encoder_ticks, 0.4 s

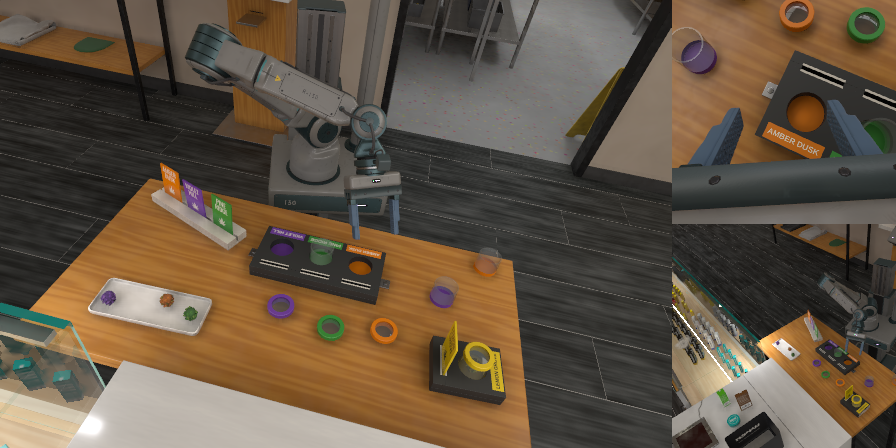R joints 61 51 107 132 -86 60 -107, 493 114 114, 58 13 -81, 22 -97 0, 76. Torso joints 403. Camera 1151 -70 748, -72 11 -68, 5 99 10
2740,2630,3267,3554,1068,2736,834,76,403

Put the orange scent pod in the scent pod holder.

2553,2618,3206,3481,1073,2727,812,76,403
